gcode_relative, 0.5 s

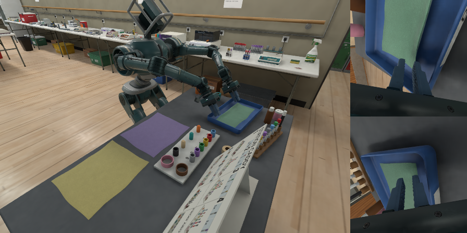R 592 28 775, 64 1 -77, -77 0 -64, 15. L 595 283 776, 65 1 -76, -76 1 -65, 15. Base. Camera 1000 -808 1333, -56 62 -55, 74 67 1

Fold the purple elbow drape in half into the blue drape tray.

T1 G91 G1 X-10.1 Y0.3 Z29.8 A0.0 B0.0 C0.0 S21.2
T2 G91 G1 X-10.3 Y-0.3 Z29.5 A-0.2 B0.2 C0.0 S20.9
